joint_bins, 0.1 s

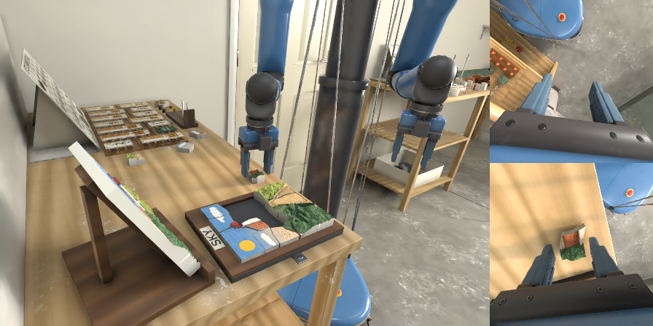R joints -16 -8 114 0 -106 -30, 367 -134 32, 0 0 -100, -71 70 0, 55. L joints 8 -34 143 0 -109 -9, 219 236 91, 0 0 -100, 1 100 0, 60. Torso joints 766. Base. Camera 1062 122 416, -83 -35 -44, -41 91 5

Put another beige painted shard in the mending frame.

128 128 126 128 129 128 42 128 128 128 128 128 128 162 128 128 128 128
